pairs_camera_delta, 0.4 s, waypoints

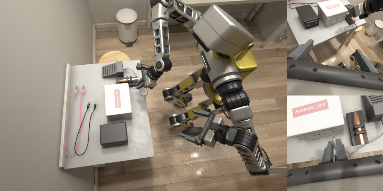R -30 -53 893, -58 42 70, -16 -90 41, 11. L 194 118 684, -67 -15 72, 55 -76 35, 110. Base. Camera 903, 3 -42 -91

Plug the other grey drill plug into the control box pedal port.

R: position x=-5 y=+23 z=+57 rotation rx=+0.0 ry=+0.6 rz=+1.4 grip=-11 | L: position x=+0 y=+0 z=+1
